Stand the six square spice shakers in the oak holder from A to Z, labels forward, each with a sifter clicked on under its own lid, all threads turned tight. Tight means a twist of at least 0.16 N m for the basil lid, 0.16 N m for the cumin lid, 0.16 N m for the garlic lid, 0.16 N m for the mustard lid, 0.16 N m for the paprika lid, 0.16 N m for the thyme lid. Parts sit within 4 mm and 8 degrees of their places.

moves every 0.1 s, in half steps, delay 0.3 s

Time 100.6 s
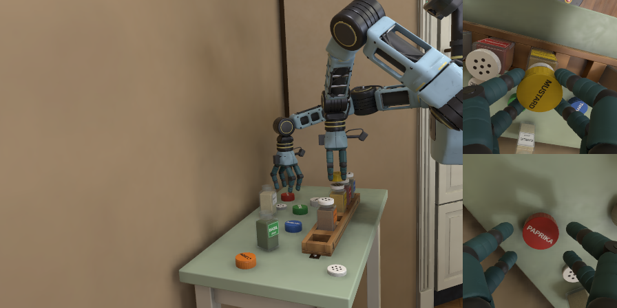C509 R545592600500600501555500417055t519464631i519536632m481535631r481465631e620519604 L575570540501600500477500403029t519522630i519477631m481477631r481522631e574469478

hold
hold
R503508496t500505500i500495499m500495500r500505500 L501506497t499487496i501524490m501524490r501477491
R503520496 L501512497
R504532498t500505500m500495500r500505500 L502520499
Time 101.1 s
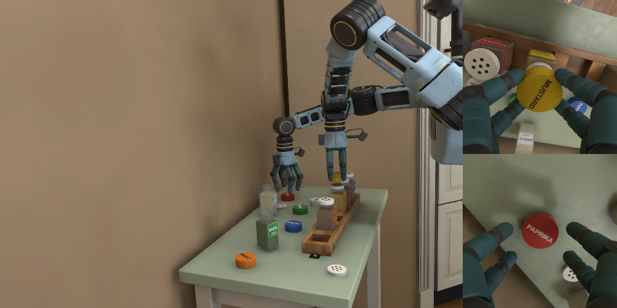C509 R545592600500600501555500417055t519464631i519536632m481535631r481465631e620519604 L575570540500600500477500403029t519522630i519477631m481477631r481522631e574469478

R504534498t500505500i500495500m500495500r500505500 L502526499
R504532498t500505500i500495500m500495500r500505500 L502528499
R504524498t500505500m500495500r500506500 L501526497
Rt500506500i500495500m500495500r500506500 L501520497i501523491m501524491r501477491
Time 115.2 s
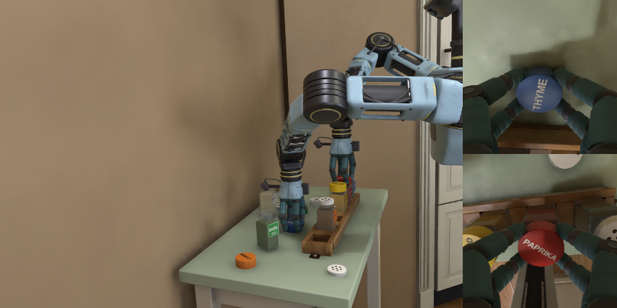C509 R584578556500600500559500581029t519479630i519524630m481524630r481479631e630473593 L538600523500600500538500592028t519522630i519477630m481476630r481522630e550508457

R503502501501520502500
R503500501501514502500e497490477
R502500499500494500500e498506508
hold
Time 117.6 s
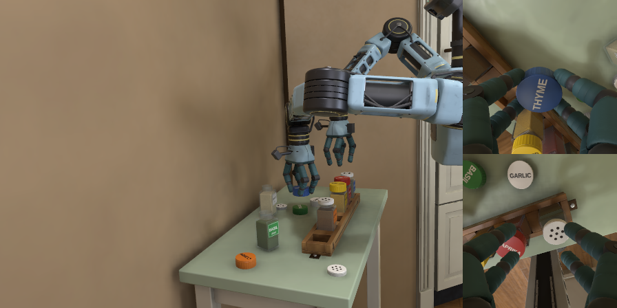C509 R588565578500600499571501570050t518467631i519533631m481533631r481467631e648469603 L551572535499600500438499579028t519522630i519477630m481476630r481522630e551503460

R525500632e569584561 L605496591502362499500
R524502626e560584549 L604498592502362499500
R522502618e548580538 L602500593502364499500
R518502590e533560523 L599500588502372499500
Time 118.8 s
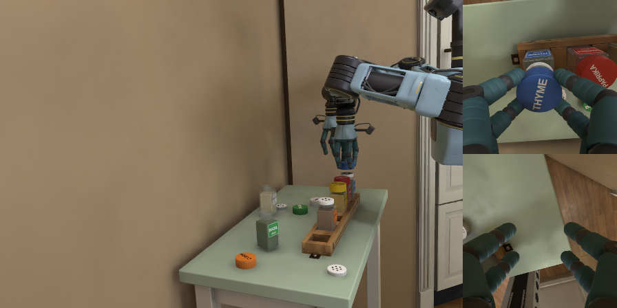C509 R595565621500600499572500570050t518467631i519533631m481533631r481467631e670497623 L593569574500600500448500414028t519522630i519477630m481476630r481522630e574499502

hold
hold
R500498496 L500498496
R500496496 L499498494
hold
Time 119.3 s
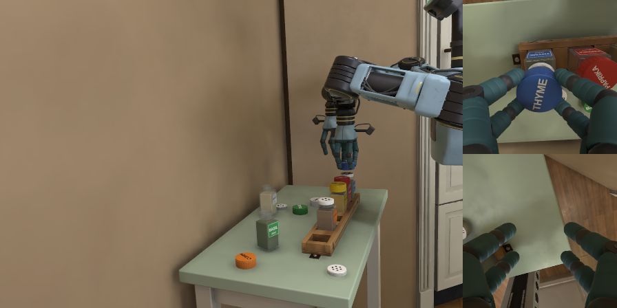C509 R595566621500600499572500570050t518467631i519533631m481533631r481467631e671497623 L593570575500600500448500414028t519522630i519477630m481476630r481522630e574499502

hold
hold
L501504497
L501512497
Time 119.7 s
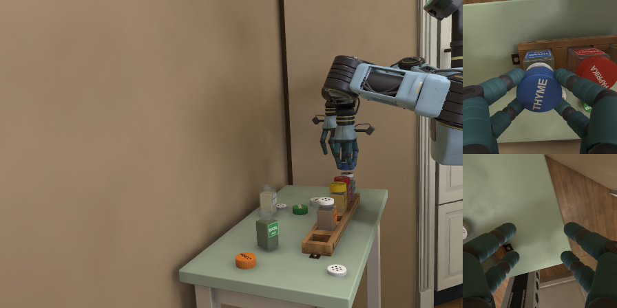C509 R595565621500600499572500570050t518467631i519533631m481533631r481467631e670496623 L593570574500600500448500414028t519522630i519477630m481476630r481522630e574499501

L501520497
L501526497
L503528496
L503526496t499488497
L501520497
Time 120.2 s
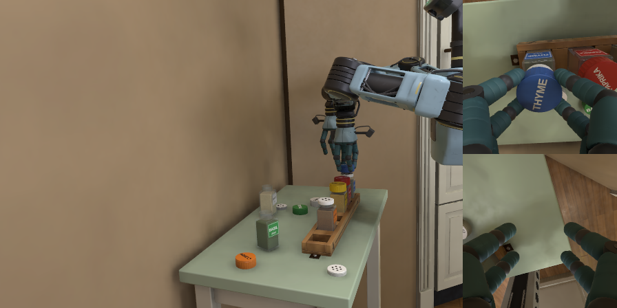C509 R595565621500600499572500570050t518467631i519533631m481533631r481467631e670496623 L593573574500600500448500414028t519522630i519477630m481476630r481522630e574500502

L500512496
L501506497
hold
hold
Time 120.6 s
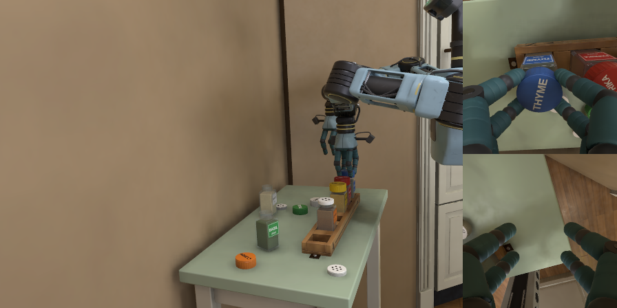C509 R595565621500600499572500570050t518467631i519533631m481533631r481467631e670496623 L593577574500600500448500414029t519522630i519477630m481477630r481522630e574502502

L501502497500528500500
L501502497500558500500
L501502497500592500500
L501502497500616500500
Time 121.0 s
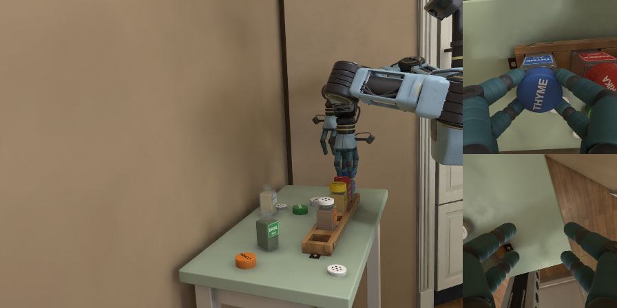C509 R595565621500600499572500570050t518467631i519533631m481533631r481467631e670496623 L593577574500600500445500417029t519522630i519477630m481477630r481522630e574502503

L501504497500632500500
L501504497500640500500
L501504497500644500500
L501504497500644500500
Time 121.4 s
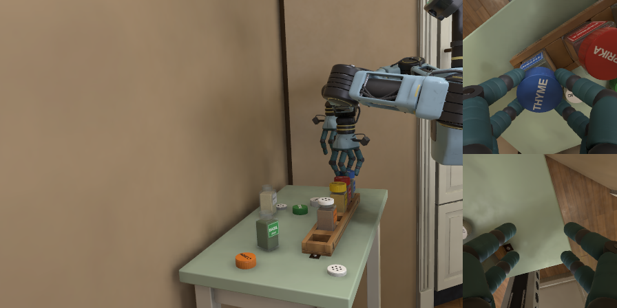C509 R595565621500600499572500570050t518467631i519533631m481533631r481467631e670496623 L593577574500600500405500467029t519522630i519477630m481477630r481522631e573504502

L501504497500644500500
L503504496500644500500
L503504496500644500500
L503504496500644500500
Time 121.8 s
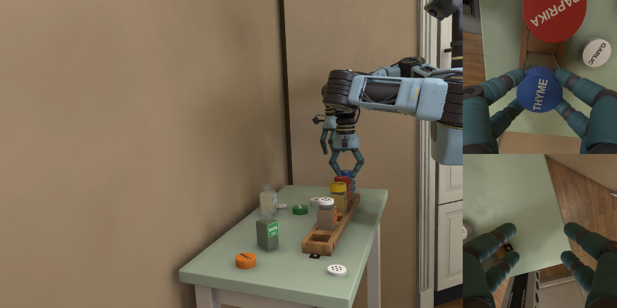C509 R595565621500600499572500570050t518467631i519533631m481533631r481467631e670496623 L593577574500600500415500553029t519522630i519477630m481477630r481522630e572507502

L500504496500644500500
L502504495500644500500
L500504496500644500500
L500504496500644500500
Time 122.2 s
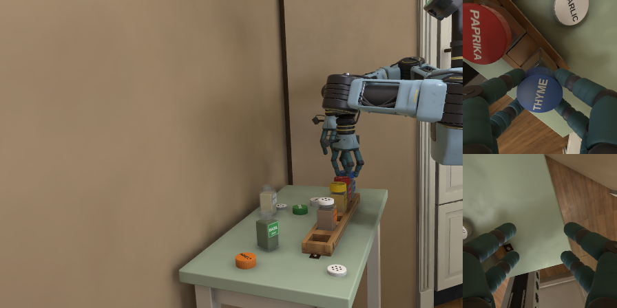C509 R595565621500600499572500570050t518467631i519533631m481533631r481467631e670496623 L593577574500600500488500599029t519522630i519477630m481477630r481523631e571509502

L500504496500644500500
L500504496500644500500
L500504496500644500500
L500504496500644500500
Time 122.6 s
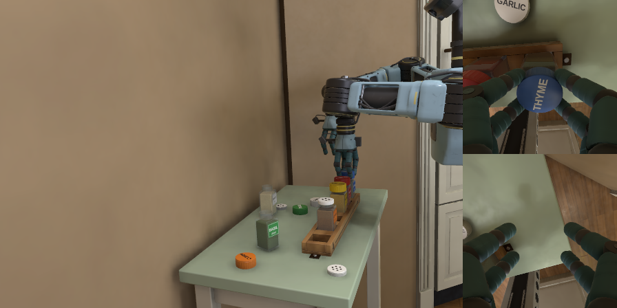C509 R595565621500600499572500570050t518467631i519533631m481533631r481467631e670496623 L593577574500600500570500572029t519522630i519477630m481477630r481523631e571511501

L500504496500644500500
L500504496500644500500
L501504497500644500500
L501504497500644500500
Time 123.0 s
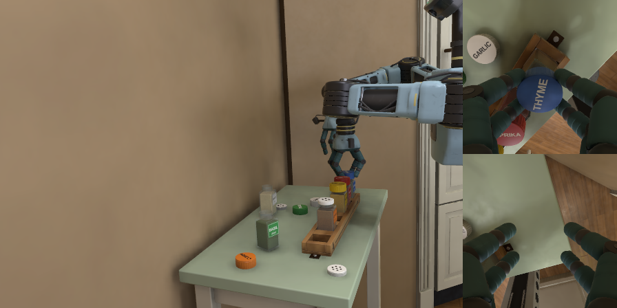C509 R595565621500600499572500570050t518467631i519533631m481533631r481467631e670496623 L593577574500600500600500491029t519522630i519477630m481477630r481523630e570513501

L500504496500644500500
L500504496500642500500
R501500497 L500504496500628500500
L501504497500608500500
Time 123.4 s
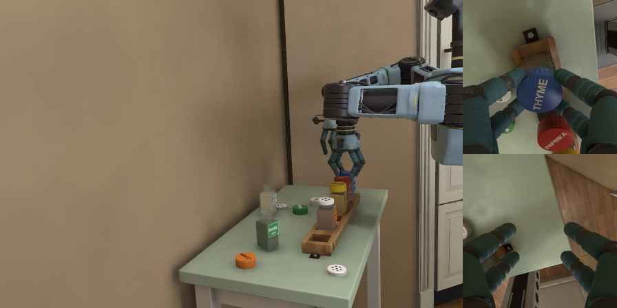C509 R595565621500600499572500570050t518467631i519533631m481533631r481467631e670496623 L593578574500600500555500417029t519522630i519477630m481477630r481522630e570514501

L501502497500574500500
L501502497500546500500
L501502497500522500500
hold
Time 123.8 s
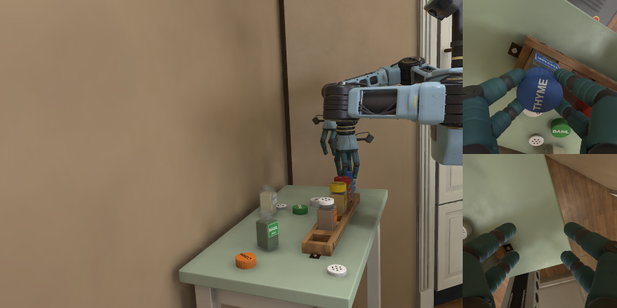C509 R595565621500600499572500570050t518467631i519533631m481533631r481467631e670496623 L593578574500600500490500401029t519522630i519477630m481477630r481523630e570515501

hold
hold
L501498497
hold
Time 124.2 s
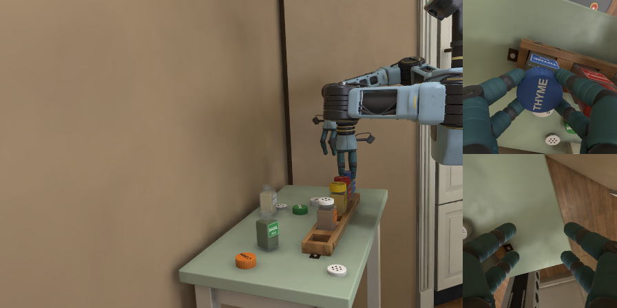C509 R595565621500600499572500570050t518467631i519533631m481533631r481467631e670496623 L593578574500600500481500402029t519522630i519477630m481477630r481523631e570515501

hold
L501500497
Lt500492498i500514496m500514496r500486496
L501502497t500499500i500502500m500502500r500498500
R501498497 L500502496500492500500t500502500i500498500m500498500r500502500
L500502496500466500500t500504500i500496500m500496500r500503500
L501500497500438500500t500505500i500496500m500496500r500504500
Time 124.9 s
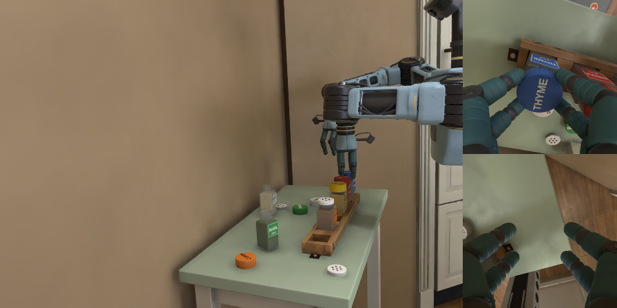C509 R595565621500600499572500570050t518467631i519533631m481533631r481467631e670496623 L593578574500600500480500402030t519523631i519477630m481476630r481523631e570515501

L501500497500414500500
L501498497501414502500t500502500i500498500r500503500
L503498496501438502500t500501500
L503498496500466500500t500501500i500498500m500499500r500502500
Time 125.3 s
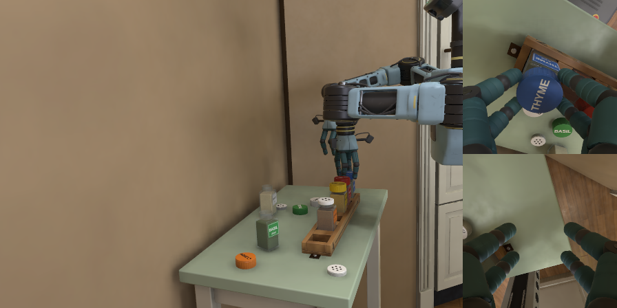C509 R595565621500600499572500570050t518467631i519533631m481533631r481467631e670496623 L593578574500600499512499401039t519528631i519473631m481472631r481527631e570514501

Lt500502500
Lm500499500
Lr500501500
hold
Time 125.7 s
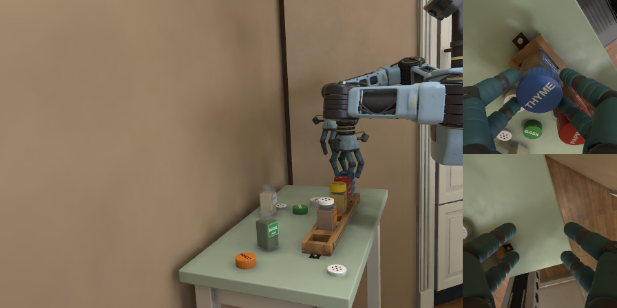C509 R595565621500600499572500570050t518467631i519533631m481533631r481467631e670496623 L593578574500600499540499408041t519529631i519471631m481471631r481529631e570514501

hold
Lt499496500i500504500m500504500r500495500
hold
Lt500496500
L501500497501502502500t500496500i500504500m500504500r500495500
L501500497500516500500t500496500i500504500m500499500r500495500
L501502497500530500500t500496500i500501500r500501500
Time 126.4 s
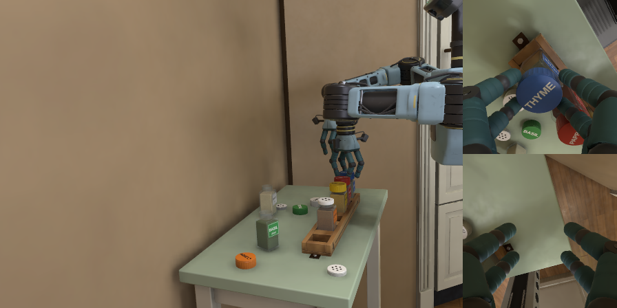C509 R595565621500600499572500570050t518467631i519533631m481533631r481467631e670496623 L593578574500600499540499408036t518526631i519474631m481473631r481526631e570514501

L501502497502540499500t500498500i500504500m500504500r500496499
L501502497502542499500t500493498i500513496m500515496r500487496
L500500496500542500500t500491497i500519494m500520494r500481494
L500500496500542500500t500490497i500518494m500519494r500480493
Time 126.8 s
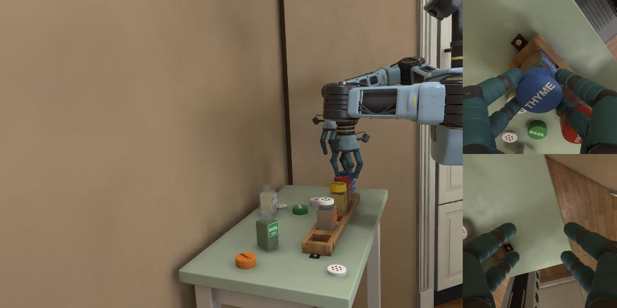C509 R595565621500600499572500570050t518467631i519533631m481533631r481467631e670496623 L593578574500600500526500403032t519523631i519474631m481473631r481525631e570514501

L500500496500542500500t500489496i500519493m500521493r500478492
L501500497500540500500t499488496i500521492m500523492r500476491
L501498497500534500500t499488496i500522492m500524492r500475491
L501498497500526500500
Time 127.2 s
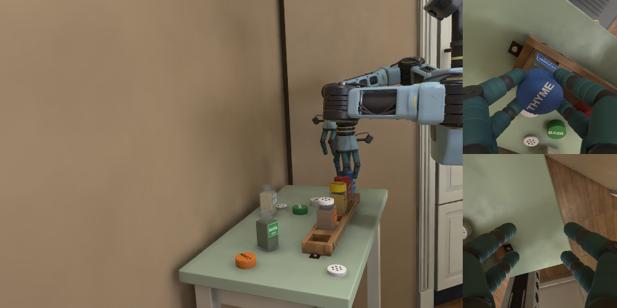C509 R595565621500600499572500570050t518467631i519533631m481533631r481467631e670496623 L593578574500600500500500400028t519521630i519477630m481476630r481523631e570515501

Li500522492m500523492
hold
L501498497500500500500
hold
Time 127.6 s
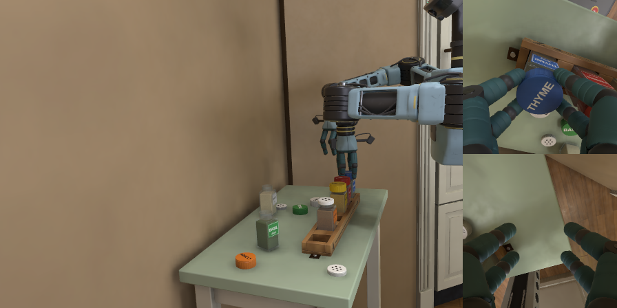C509 R595565621500600499572500570050t518467631i519533631m481533631r481467631e670496623 L593578574500600500484500401027t520521630i519477630m481476630r481523631e570515501

hold
hold
hold
Lt499490496i500519493m500520493r500479492
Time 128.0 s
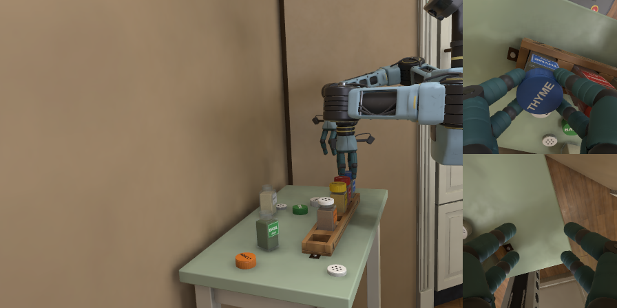C509 R595565621500600499572500570050t518467631i519533631m481533631r481467631e670496623 L593578574500600500484500401027t520521630i519477630m481476630r481523631e570515501

Lt500496499i500508498m500508498r500491498
L501488497500496500500t500501500i500499500m500499500r500501500
L501474497500486500500t500503500i500497500m500497500r500503500
L501448497500472500500t500504500i500496500m500496500r500504500
L502430495500460500500t499512501i500489500m500489500r500511500
L502438495500462500500t499513501i500489500m500489500r500511500
L503460496500472500500t499509501i500492501m500493501r500508500
L501480497m500497500r500503500
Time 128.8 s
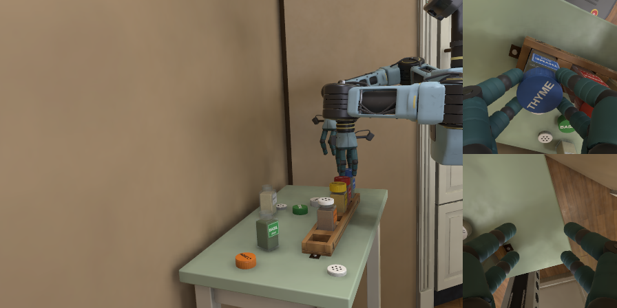C509 R595565621500600499572500570050t518467631i519533631m481533631r481467631e670496623 L593573574500600500496500400035t520525630i519474630m481473631r481527631e570511501

hold
hold
hold
L501500497 B500501501
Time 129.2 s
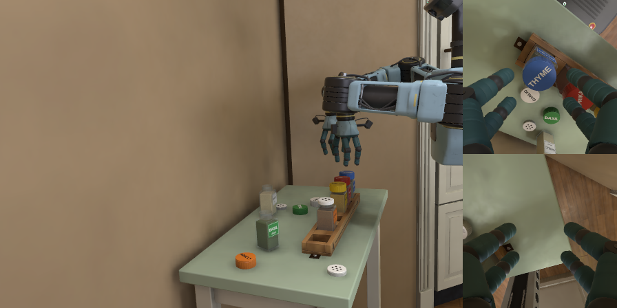C509 R595565621500600499572500570050t518467631i519533631m481533631r481467631e670496623 L593565574500600500512500401055t519536631i519464631m481464631r481536631e570509501

B501509506
B502524514
B503539522
B503548527
